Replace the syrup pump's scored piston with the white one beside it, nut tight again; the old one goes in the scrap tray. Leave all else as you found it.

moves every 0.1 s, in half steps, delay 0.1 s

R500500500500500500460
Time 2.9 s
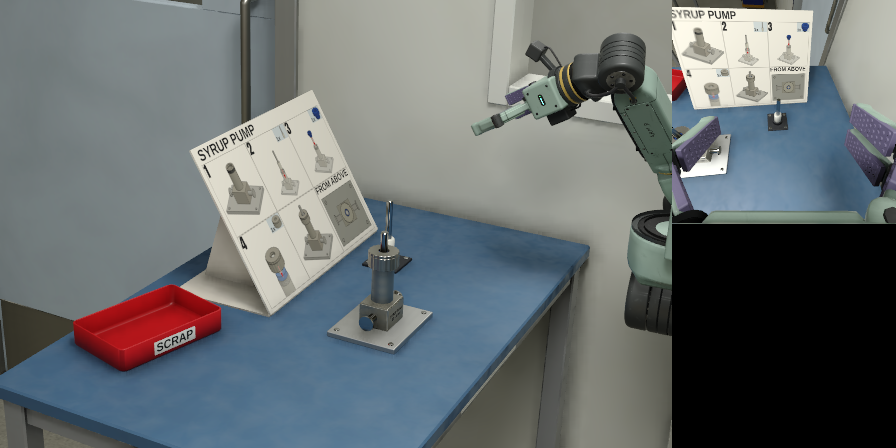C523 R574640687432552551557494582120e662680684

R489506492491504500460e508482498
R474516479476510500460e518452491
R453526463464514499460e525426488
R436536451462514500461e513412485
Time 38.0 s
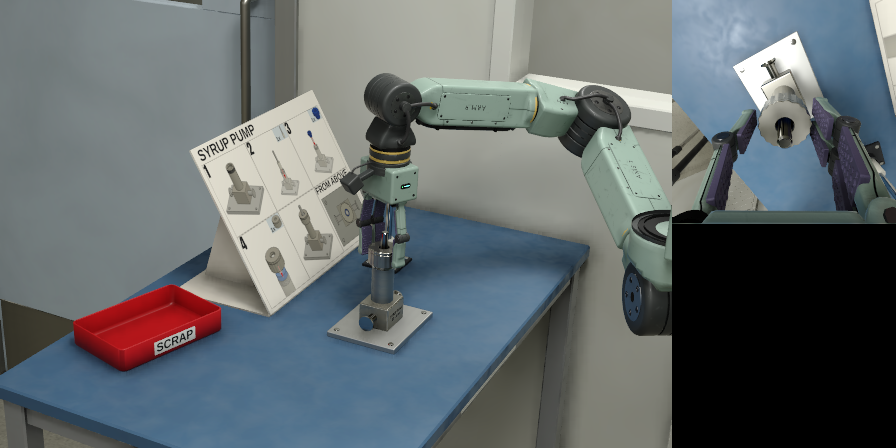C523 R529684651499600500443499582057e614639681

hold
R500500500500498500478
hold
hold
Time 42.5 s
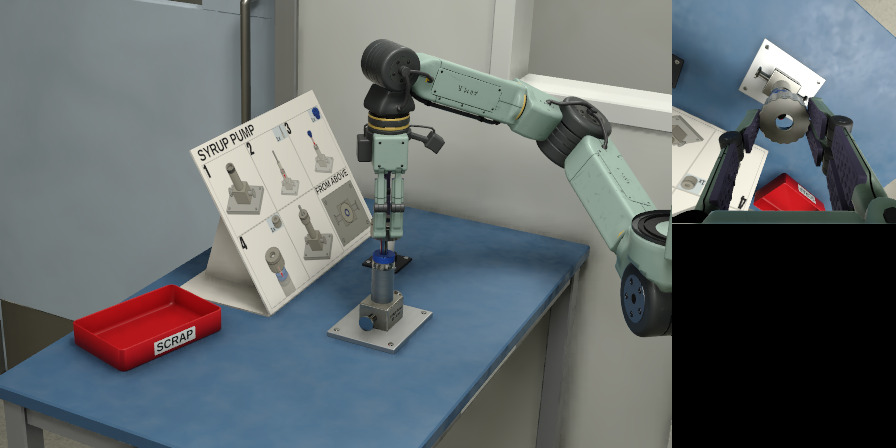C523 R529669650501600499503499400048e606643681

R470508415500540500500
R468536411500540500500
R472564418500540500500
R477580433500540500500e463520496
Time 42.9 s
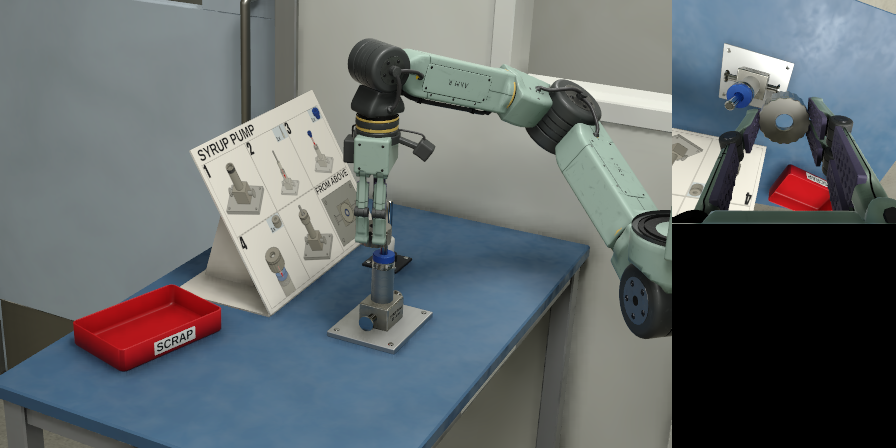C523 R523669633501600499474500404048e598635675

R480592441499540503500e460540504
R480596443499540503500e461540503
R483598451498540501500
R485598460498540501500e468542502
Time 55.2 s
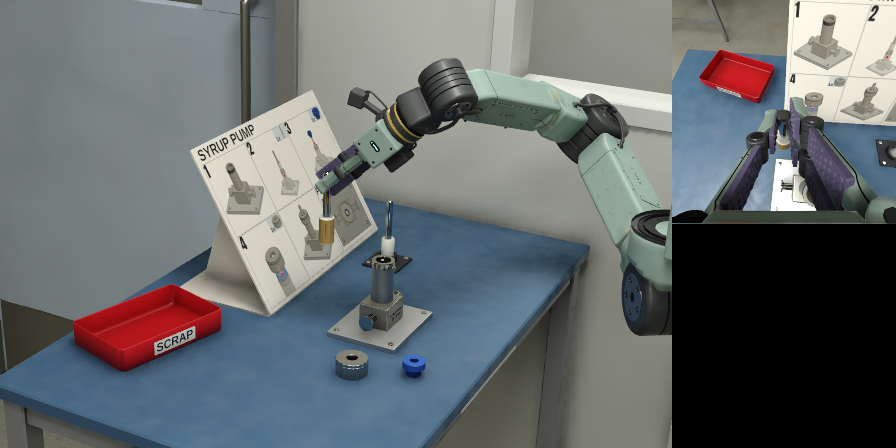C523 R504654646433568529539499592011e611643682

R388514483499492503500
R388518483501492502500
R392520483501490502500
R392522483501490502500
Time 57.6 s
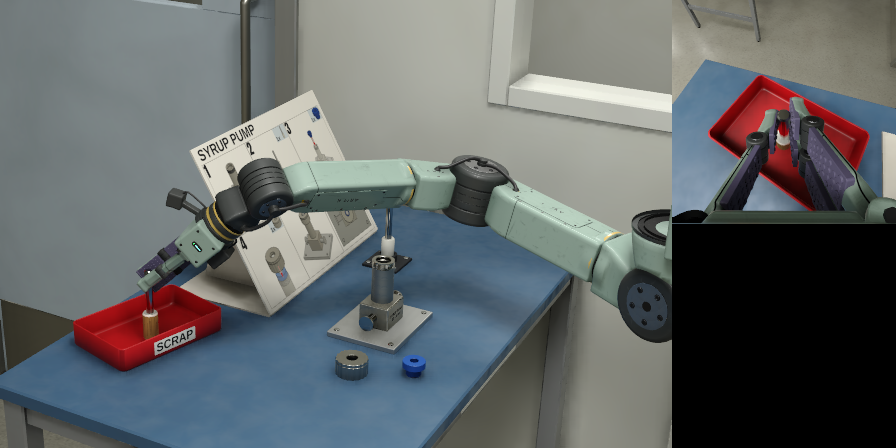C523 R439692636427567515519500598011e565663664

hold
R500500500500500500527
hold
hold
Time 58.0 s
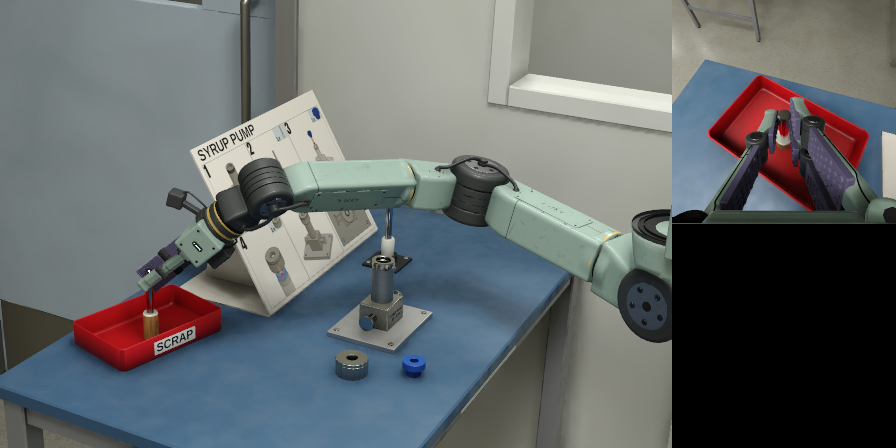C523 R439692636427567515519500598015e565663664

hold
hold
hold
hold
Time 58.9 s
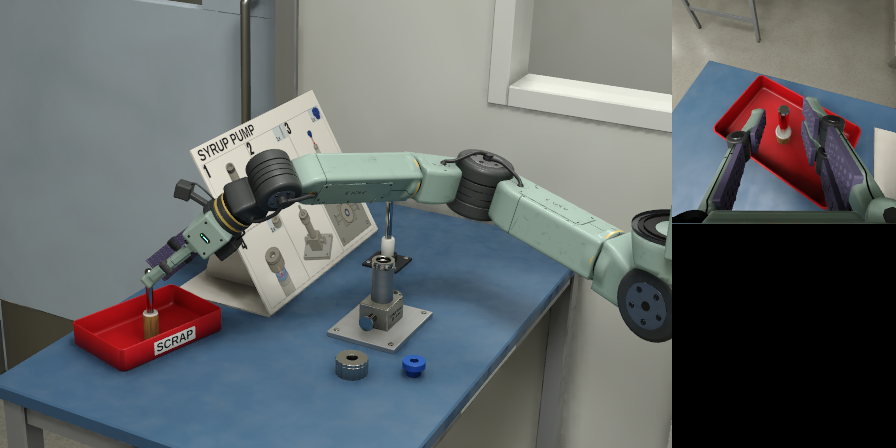C523 R443687635427567515520500598038e567661665

R587456483498512496500
R601472485497514495500
R607482491497516495500
R607486496497516495500
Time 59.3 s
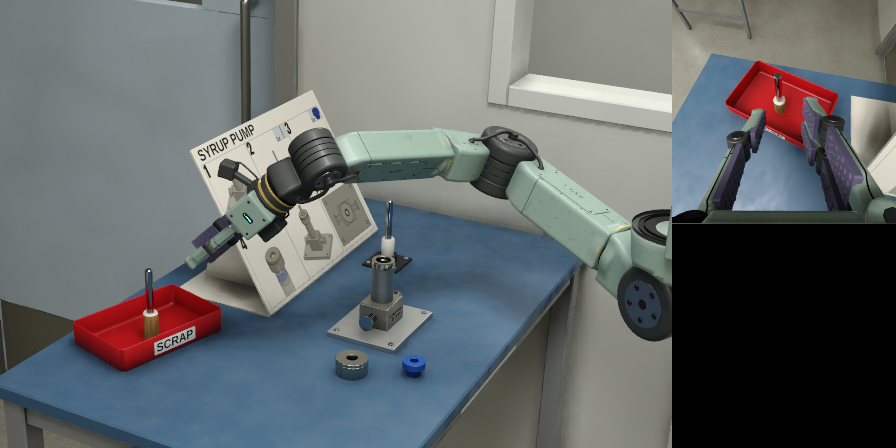C523 R462678632431569521529500596038e576653670

R608488504497516495500
R606488513497516495500
R607490524497516495500
R605492534497516495500
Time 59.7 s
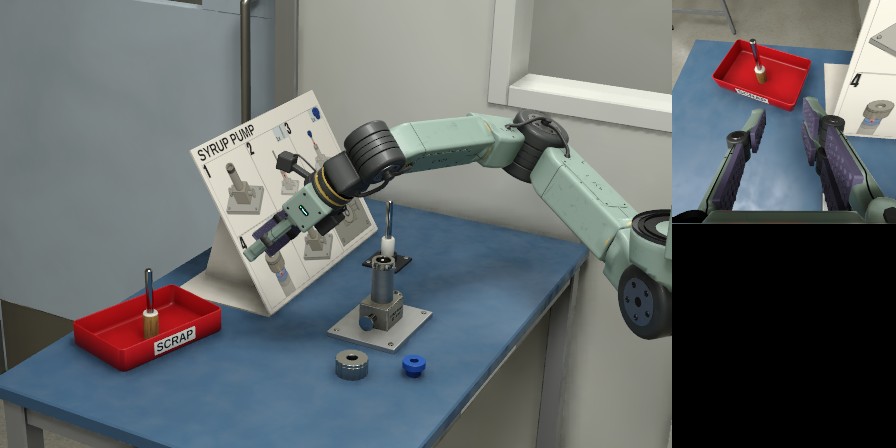C523 R482675633434571526538501592038e588648677

R599494546498516496500
R596496556500516496500
R589498566500516496500
R582498574498516496500e586518523
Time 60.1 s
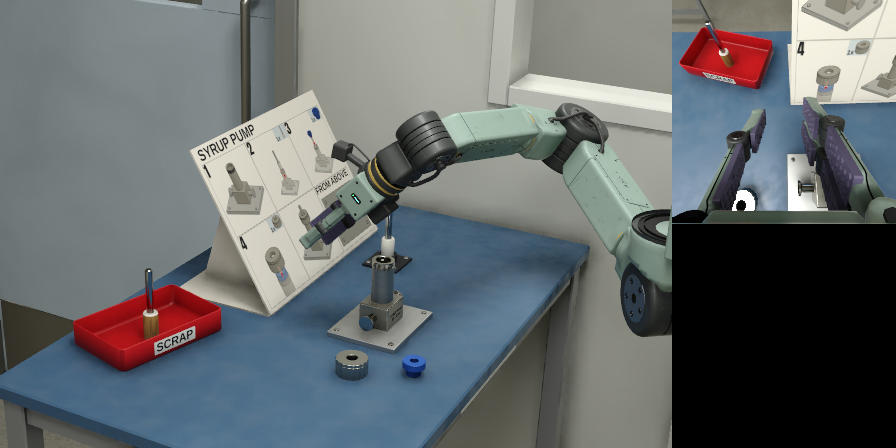C523 R503674642439572533548501588038e606647683

R575500582498516496500e585524519
R566502588499516498500
R560504593501516497500
R556506598501516497500
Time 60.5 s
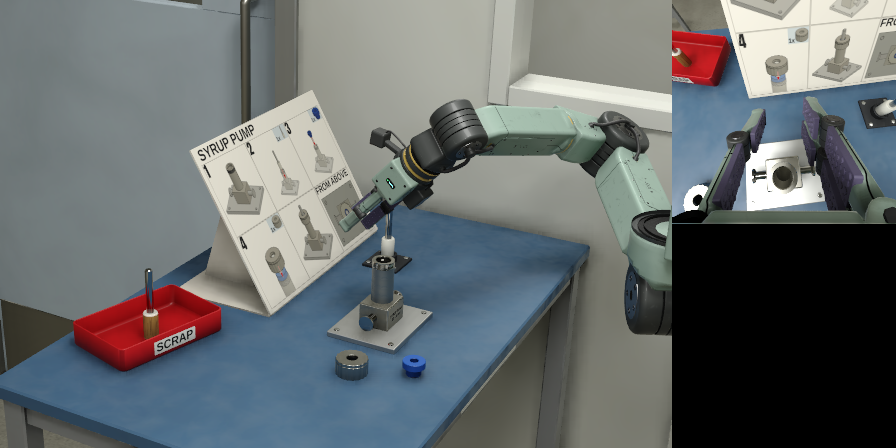C523 R519674659444573539557501582038e624651687

R547506599500516500500
R543508604500516500500
R540508603502516499500
R538508602503516501500
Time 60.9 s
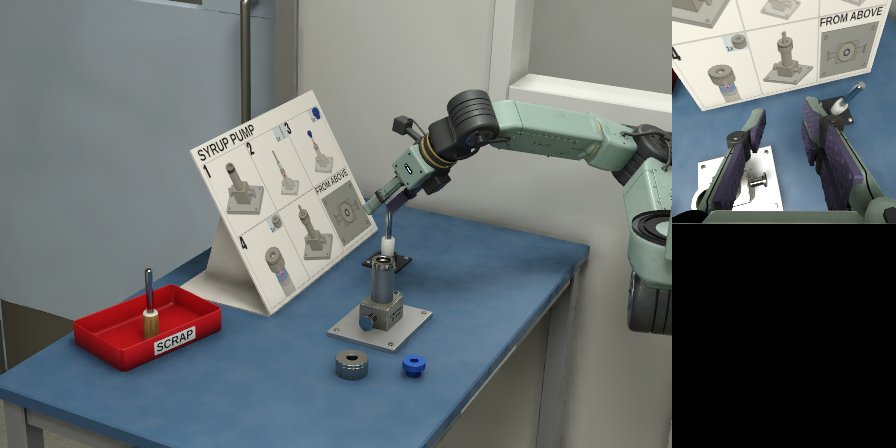C523 R530675682449573546567501574038e639657688

R536506603503516501500
R535508596503516501500
R529506579503514501500
R521504554503510501500
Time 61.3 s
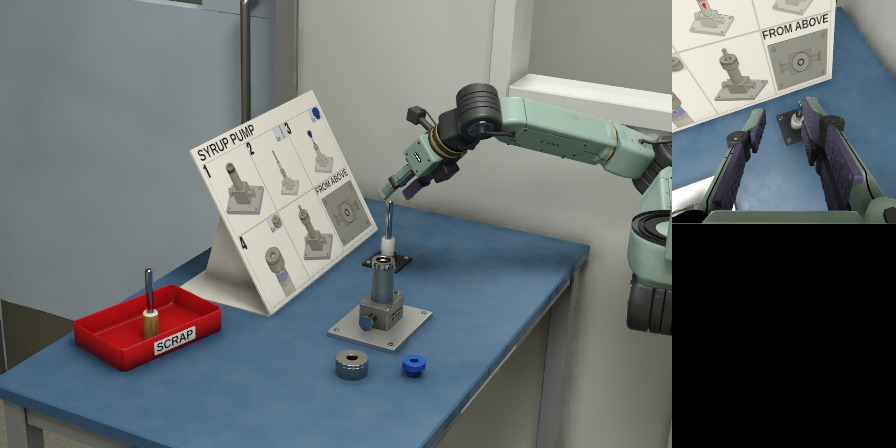C523 R537677703454572552575500566038e649661687

R511502528
R503502510500502500500
R500500500500502500500
hold
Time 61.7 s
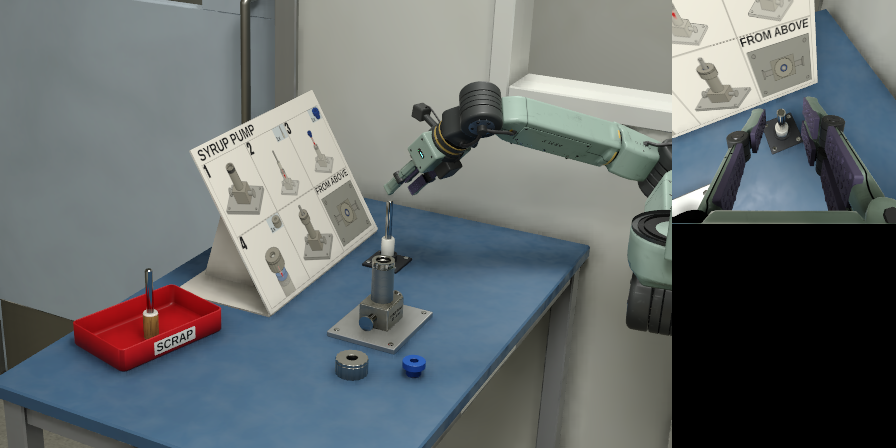C523 R539677709456572554577500563038e651663686

hold
R494516505500500500494
R487534511
R482552518
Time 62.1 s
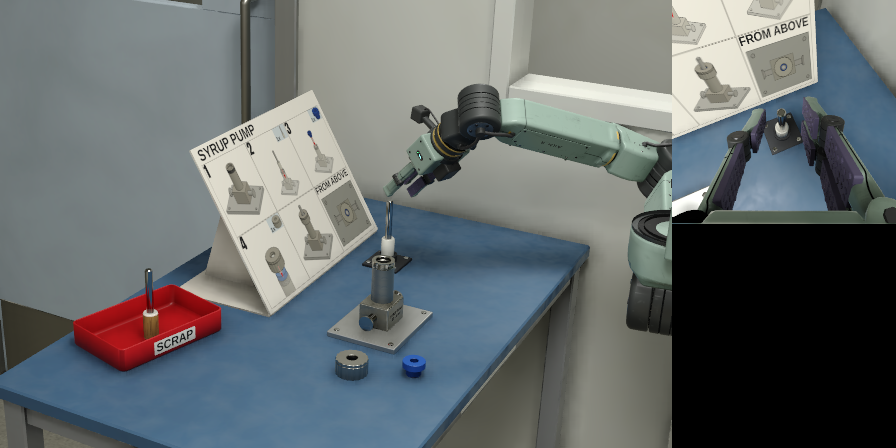C523 R539679709456572554578500563035e651663687

R482558518
R485548514
R489532510
R495516507
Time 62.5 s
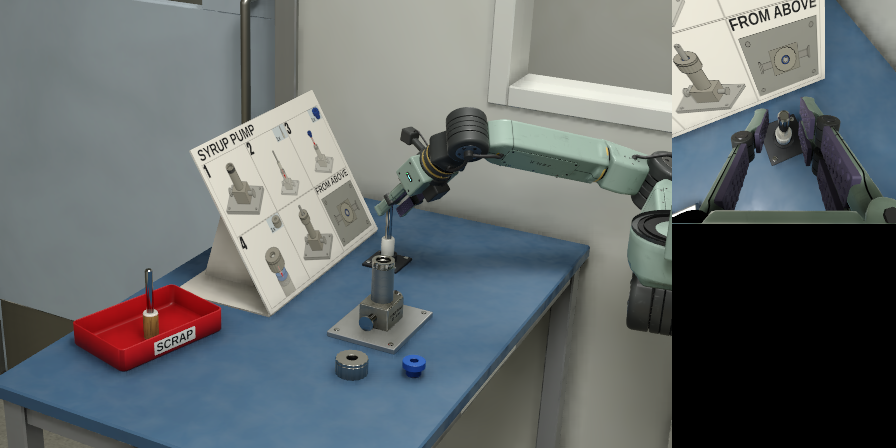C523 R535690712456572554578500563032e649668688

R499506503
hold
R500500500500500500468
R500500500
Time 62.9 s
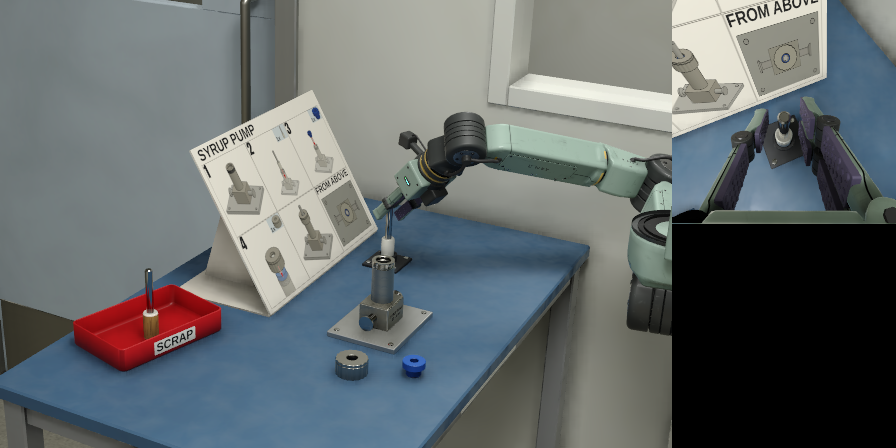C523 R535691713456572554578500563032e649669688

hold
hold
hold
hold
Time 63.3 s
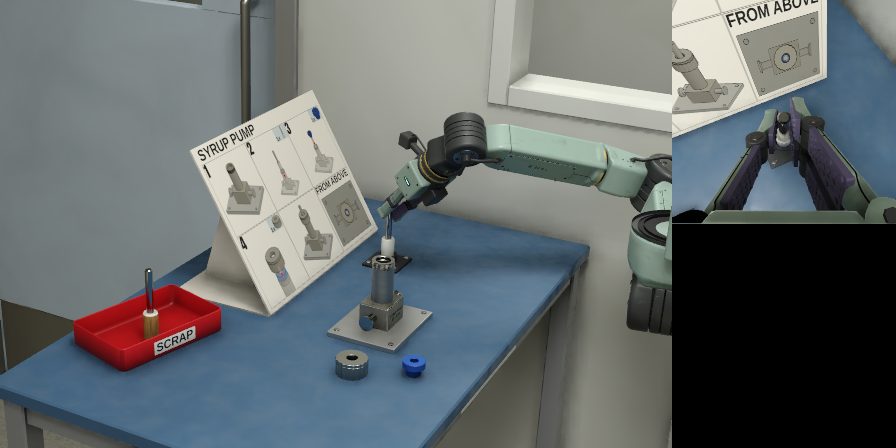C523 R535691713456572554578500563012e649669688

hold
hold
hold
hold
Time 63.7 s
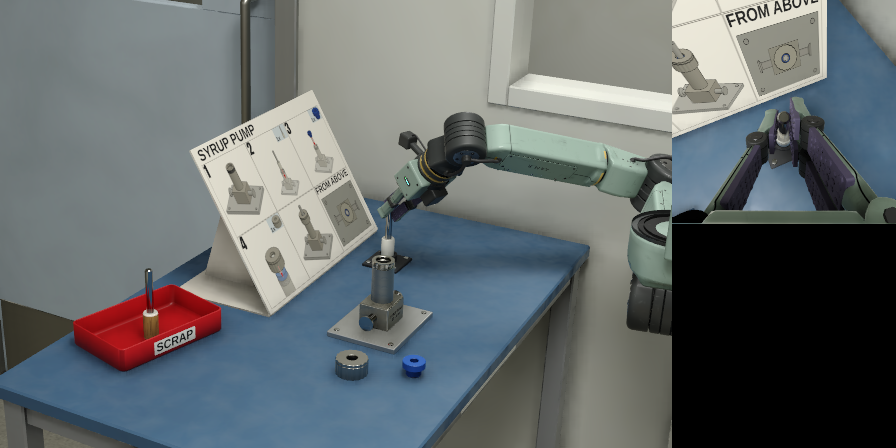C523 R535691713456572554578500563011e649669688

R500482500
R499462498500498500500
R499436489500494500500
R498424477499490498500
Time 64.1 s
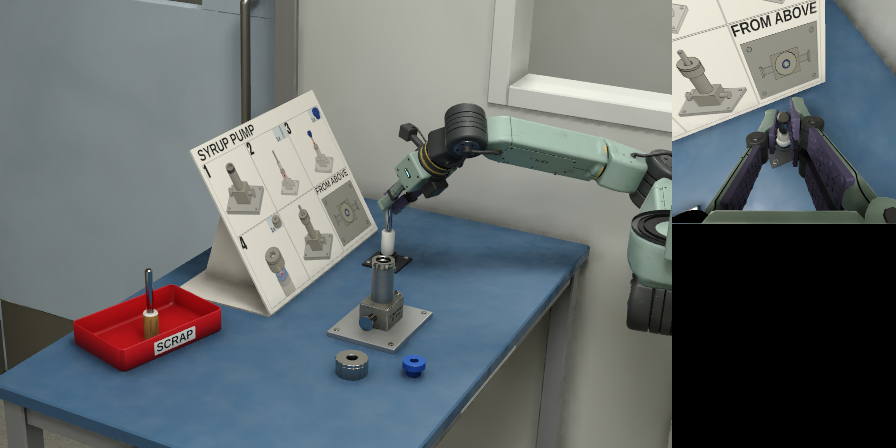C523 R535686713456572554577500564011e649668688

R496428451499488498500
R494438427500486500500
R493448410500484500500
R492452404497484499500
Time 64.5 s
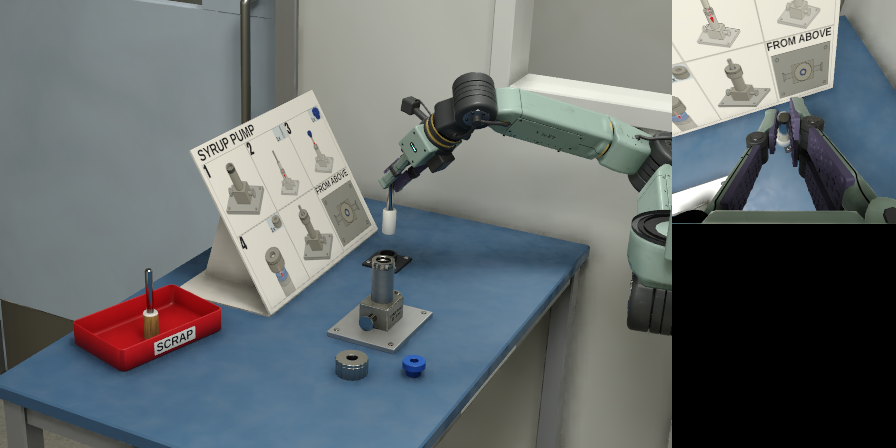C523 R534672701451572549571500571011e647660687

R491454402497484499500
R492456404500484500500
R492456400500482500500
R492458400500484500500
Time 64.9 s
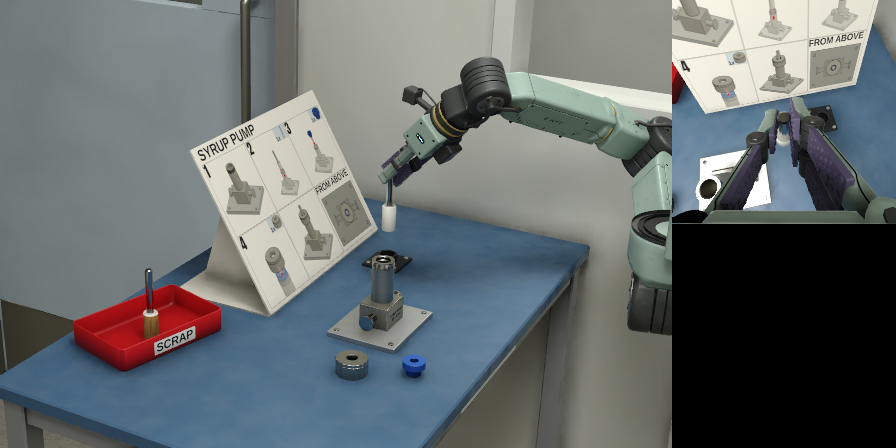C523 R533663683447573543563500577011e643653686

R489466399500484500500
R489478399501484502500
R489494408501484502500
R491508425501484502500e470498501
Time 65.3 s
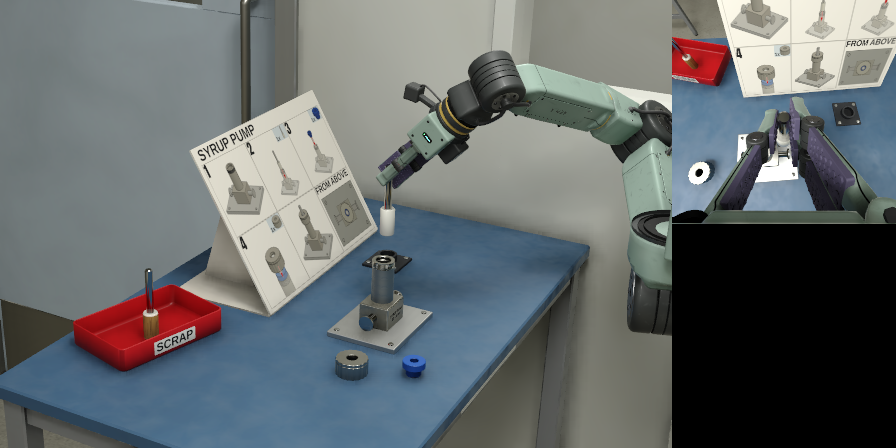C523 R531656660441572537553500585011e637646685

R493524452498488501500
R496532478498492501500
R499522494
R501510497
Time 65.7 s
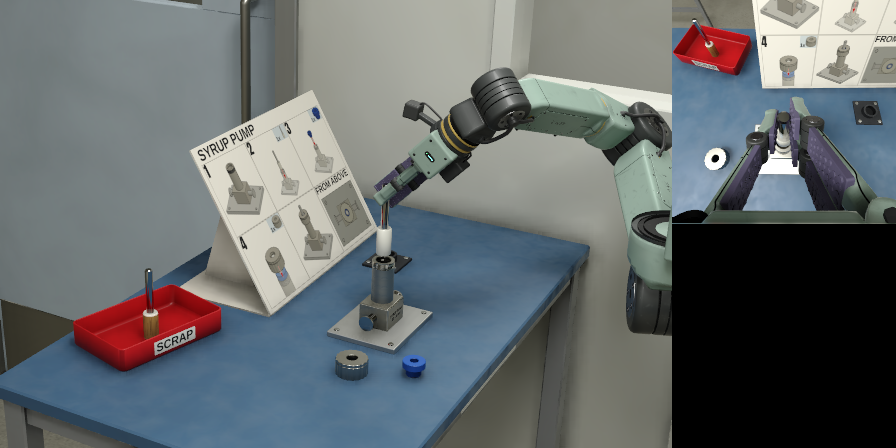C523 R529661651438572532546500589011e633647685

hold
hold
R501506502
R501514502
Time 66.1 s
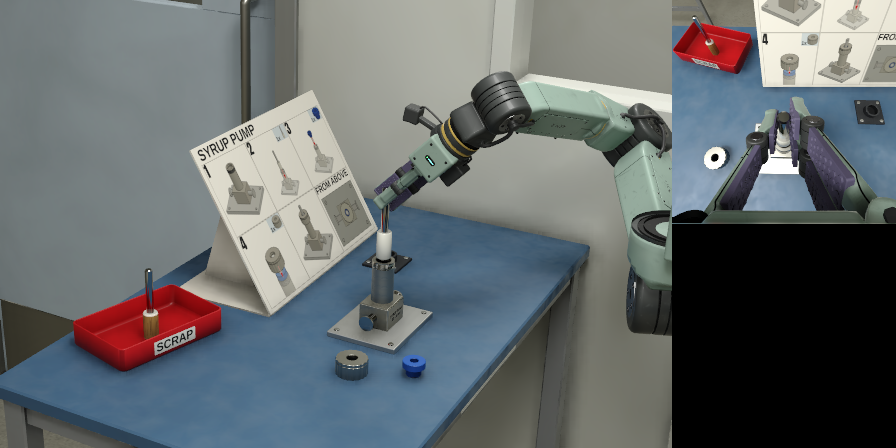C523 R529661651438572532546500589011e633647686

R500520500
R500526500
R502540499
R500552500
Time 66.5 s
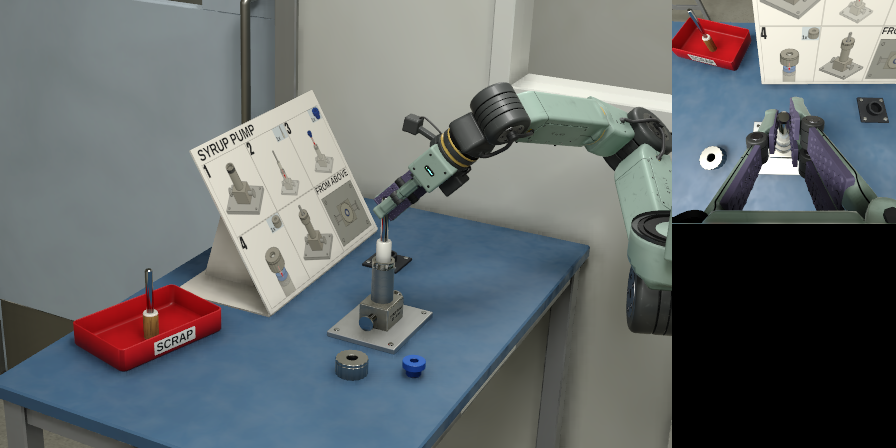C523 R530666651438572532546500589011e634649686

R500556500
R500552500
R500542500
R502526499
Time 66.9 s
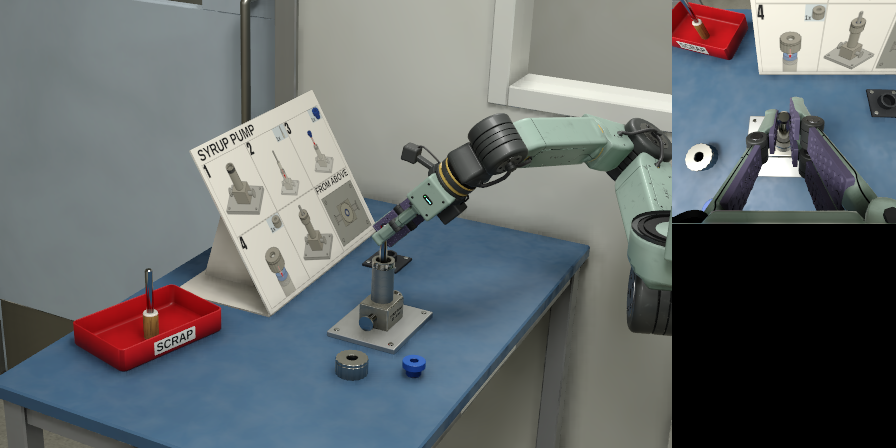C523 R530678651438572532546500589011e635654688

R502512499
hold
hold
R500504500499500498535
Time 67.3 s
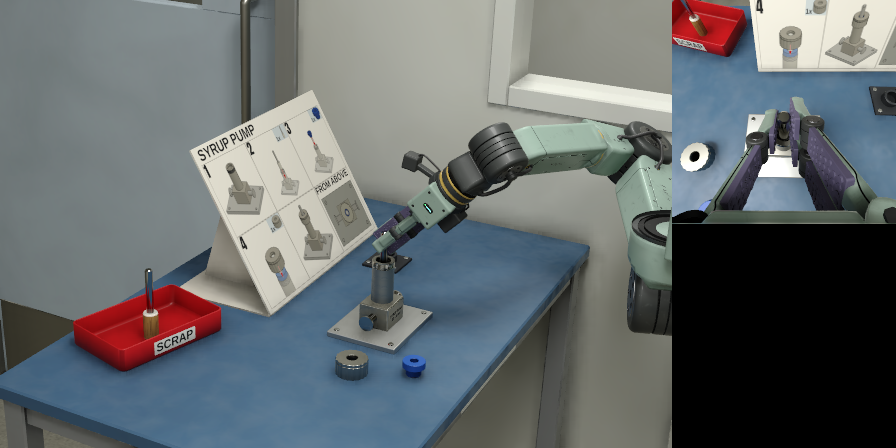C523 R530680651438571532546500589011e635656688

hold
hold
R500498500
hold
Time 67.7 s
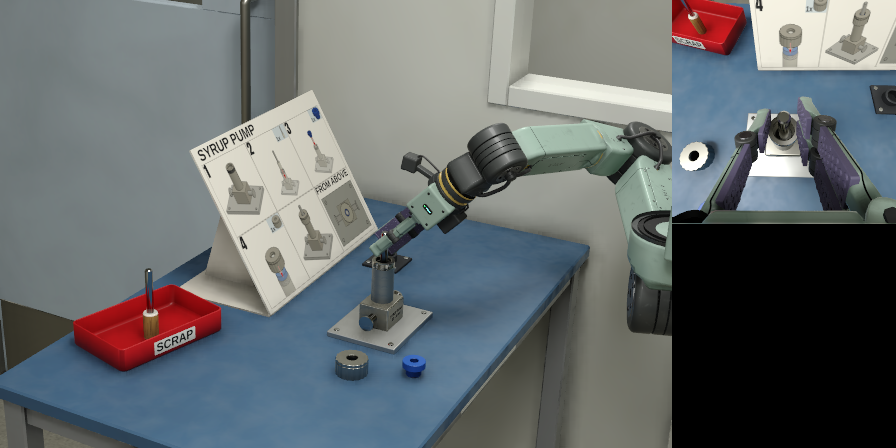C523 R530681651438572532546500589032e635656688

hold
hold
hold
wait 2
R511482495
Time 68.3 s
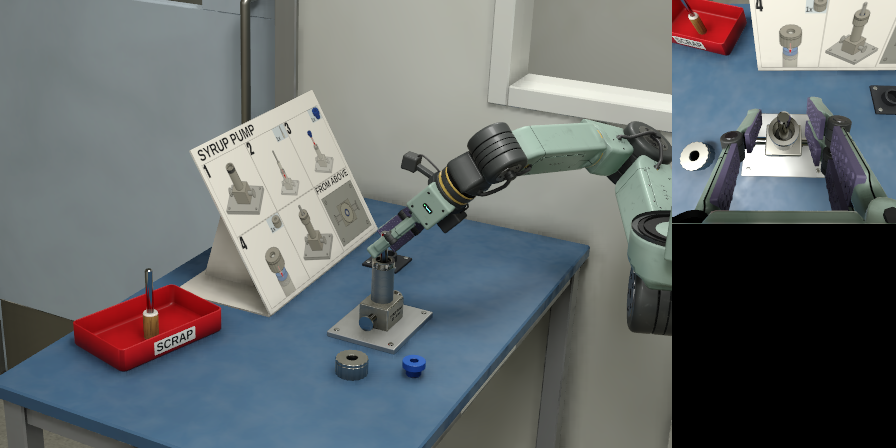C523 R530680651438572532546500589046e635656688

R524464486
R534454475497498488500
R536458463492494475504
R525480441489492468500
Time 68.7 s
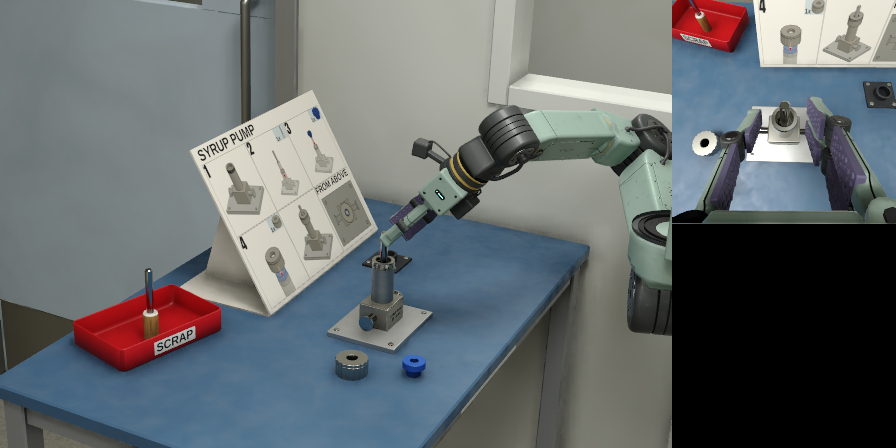C523 R534674648440574531546500589046e636652687

R516506422487492464500
R509526407486490462500
R506538402485490460500
R506550406486490462500
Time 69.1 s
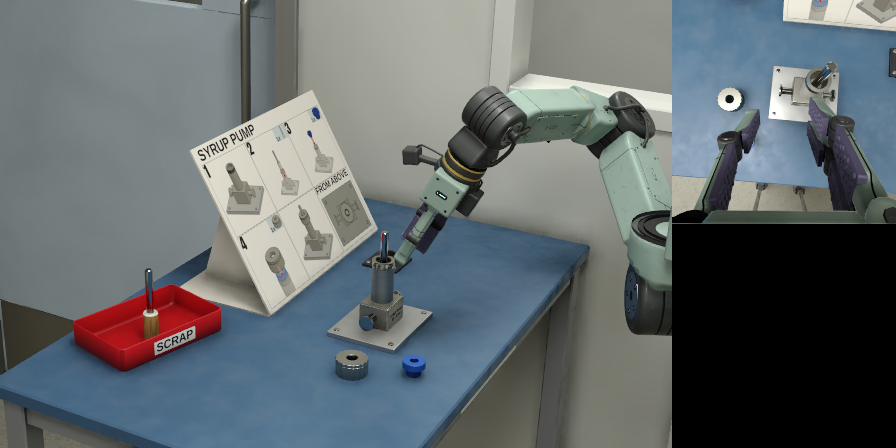C523 R538675630462590519538496592050e624642683

R506562415485490463500
R505578436483490464500e421522493
R503590456482490467500e433546503
R502580477484490470500
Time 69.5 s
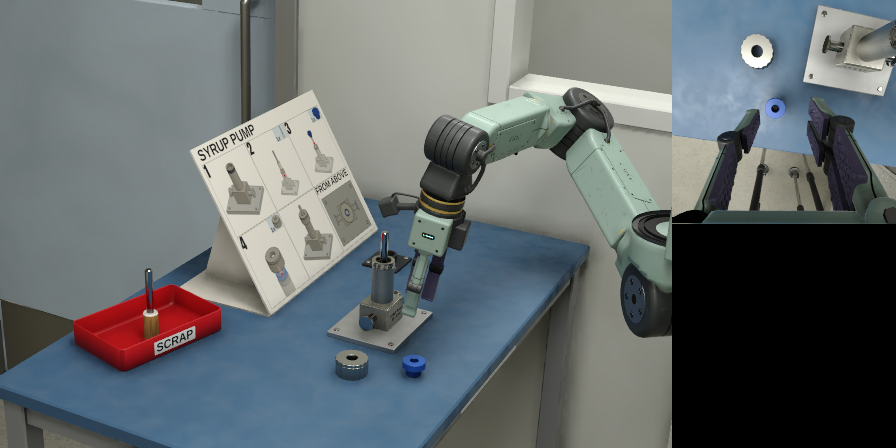C523 R540687616483598509532496595050e606640680

R502556490487492477500
R502526499494496487500
hold
R500500500
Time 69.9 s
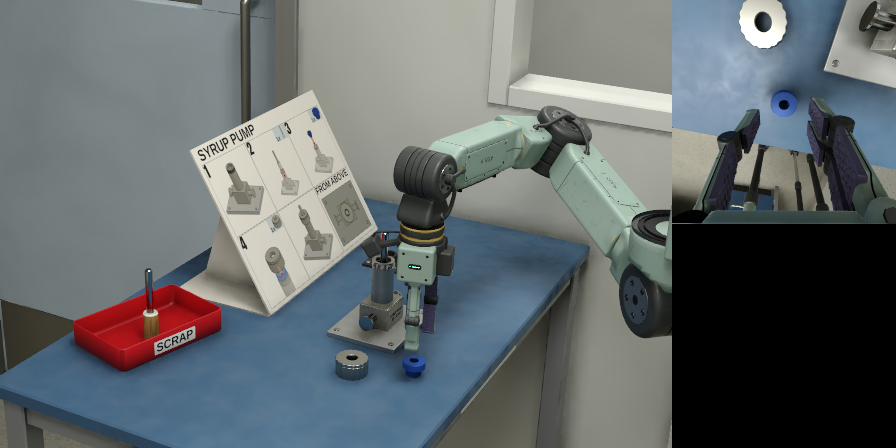C523 R540699613500600500526500596050e599648681

hold
R500504500500500500497
R500524500
R500544500
R498550501
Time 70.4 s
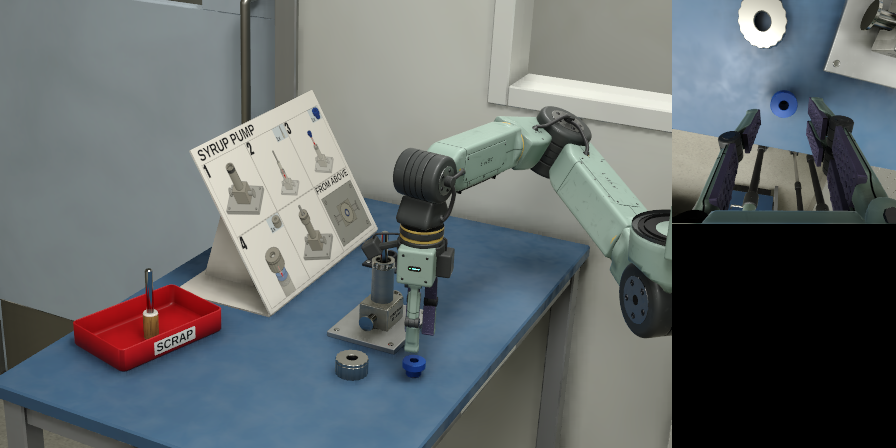C523 R540701613500600500526500596047e598648681

R498542501
R500524500
hold
R500500500
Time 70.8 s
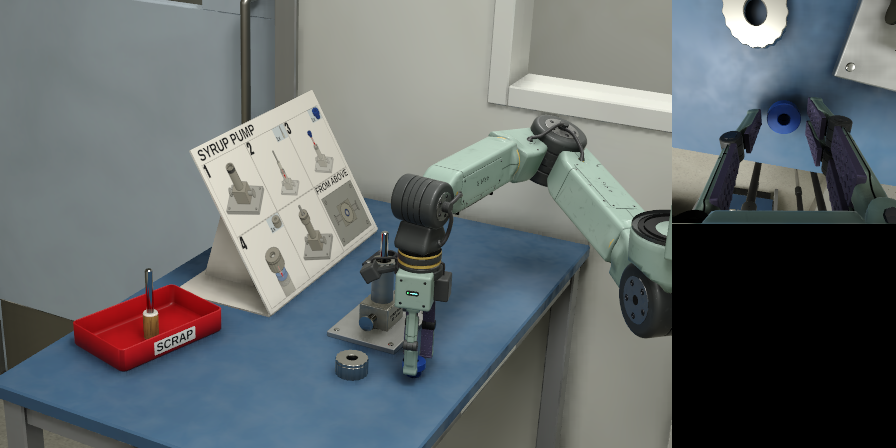C523 R540710613500600500526500596047e598652682

R500500500499500503460
R500500500498500501460
R500500500500500500460
R500500500500500500460
